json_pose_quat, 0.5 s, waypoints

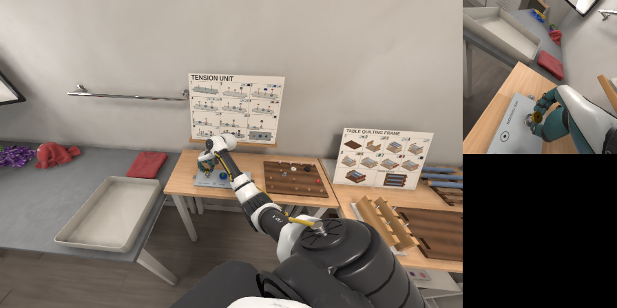R 580 -282 871, 1 0 -100, 78 63 1, 21, tips 15 26 125, 24 62 125, 6 62 126, -9 40 66, -21 39 60. Base. Head -37 41. Camera 70 -54 1483, 59 -45 -67, -60 -80 1
{"arm": {"position": [0.580, -0.282, 0.871], "rotation": [0.003, 0.432, 0.902, 0.002], "gripper": 0.021, "thumb": [0.015, 0.026, 0.125], "index": [0.024, 0.062, 0.125], "middle": [0.006, 0.062, 0.126], "ring": [-0.009, 0.040, 0.066], "little": [-0.021, 0.039, 0.060]}, "base": [0.000, 0.000, 0.000], "head": [-0.642, 0.719]}

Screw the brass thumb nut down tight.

{"arm": {"position": [0.579, -0.283, 0.871], "rotation": [0.000, 0.751, 0.660, 0.002], "gripper": 0.003, "thumb": [0.016, 0.043, 0.120], "index": [0.023, 0.056, 0.123], "middle": [0.006, 0.054, 0.122], "ring": [-0.009, 0.040, 0.061], "little": [-0.020, 0.039, 0.055]}, "base": [0.001, 0.000, 0.000]}
